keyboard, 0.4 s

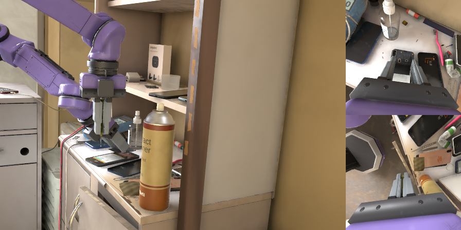R -148 203 822, 0 100 0, 94 0 35, 7. L -139 308 1056, 49 71 50, 71 0 -70, 42. Camera 350, 1 19 98, 100 -7 0

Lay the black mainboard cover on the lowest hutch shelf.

R> x7 L> a14 r75 s9 e6 x3
